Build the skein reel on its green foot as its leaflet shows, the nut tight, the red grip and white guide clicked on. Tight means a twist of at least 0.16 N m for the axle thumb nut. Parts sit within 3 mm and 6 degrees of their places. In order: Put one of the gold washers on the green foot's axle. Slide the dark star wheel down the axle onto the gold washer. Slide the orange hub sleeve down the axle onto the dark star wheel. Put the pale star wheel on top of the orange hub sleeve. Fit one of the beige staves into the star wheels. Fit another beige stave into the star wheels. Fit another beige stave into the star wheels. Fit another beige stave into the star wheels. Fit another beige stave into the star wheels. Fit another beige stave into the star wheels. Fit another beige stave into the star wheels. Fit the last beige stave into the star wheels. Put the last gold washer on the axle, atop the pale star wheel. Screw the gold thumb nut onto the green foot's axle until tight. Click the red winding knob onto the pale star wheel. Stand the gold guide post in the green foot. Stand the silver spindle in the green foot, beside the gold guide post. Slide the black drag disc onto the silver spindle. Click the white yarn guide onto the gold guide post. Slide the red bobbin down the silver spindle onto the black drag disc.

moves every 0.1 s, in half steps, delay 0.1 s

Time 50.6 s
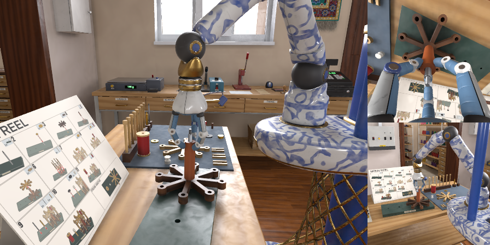C516 R507562411501600502467502405023t500479647i517509646m484508646e568453434

Rt500499500i501500500m498500500
R502500501t500498499i502500499m498500499
R502496501t500498499i502501499m498501499
R500476500t500492500i508505500m491506500
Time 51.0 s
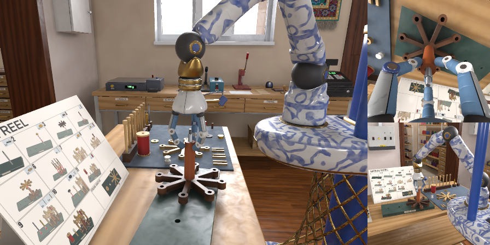C516 R506563411501600502467502406028t500477647i519510646m482509646e568453434

R500454504t500487500i512508501m487508501
R499442525t500484500i515510501m484510501
R495442549500502500500t500483500i516510501m484510501
R493458576500506500500t500483500i516510500m484510500
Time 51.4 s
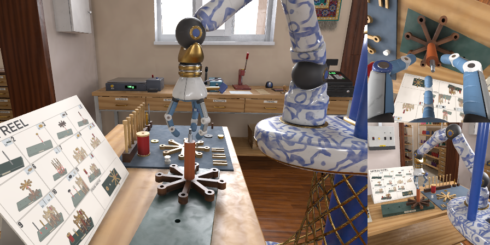C516 R506553415501600502466502406060t500461647i533519647m467518647e571450437

R493480595500508500500t500484500i515509500m485509500
R491492605500508500500t500489500e505486534
R490498607500506500500e501490529
R491504605500506500500
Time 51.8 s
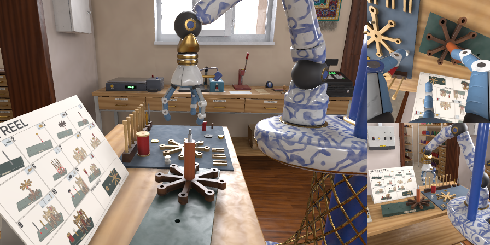C516 R505548435501600501461501408097t500443647i549528647m451528647e574445446

R491510605500508500500
R490520602502508501500
R491532598502508501500
R492546592502508501500
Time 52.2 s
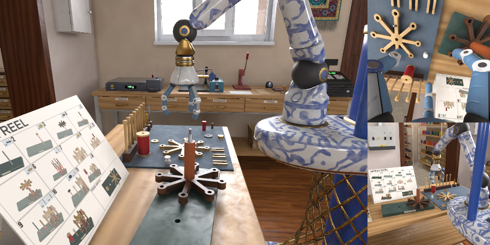C516 R503552458500600500457500410099t500442647i550529647m450529647e571445452

R494558586502506501500
R493570576500504500500
R494578567500506500500
R495582561e446538516
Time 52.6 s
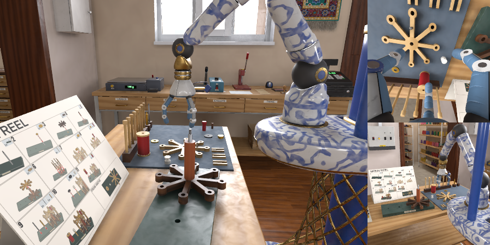C516 R502566475501600500453500412099t500442647i550529647m450529647e562449457

R498580553501504503500
R497566538
R499548525502502501500
R500526512
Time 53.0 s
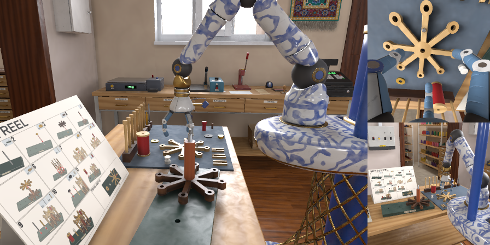C516 R501581485500600500450500413099t500442647i550529647m450529647e551458462

hold
hold
hold
hold
R506514499
